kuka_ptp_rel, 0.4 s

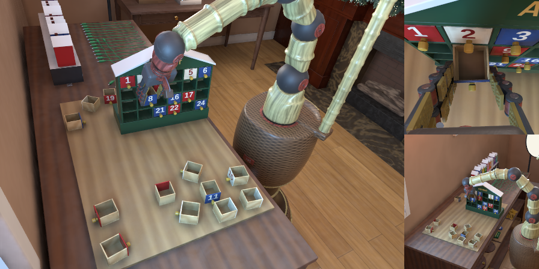R joints 11 5 35 75 -32 71 107, 576 -243 200, -13 -48 -87, -96 26 0, 49. Torso joints 138. Camera 1095 444 778, -58 -48 -65, -70 70 11

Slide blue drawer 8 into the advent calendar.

PTP_REL {A1 2.00, A2 1.15, A3 -0.96, A4 -1.56, A5 3.10, A6 1.00, A7 -0.57}
GRIP(43.4)
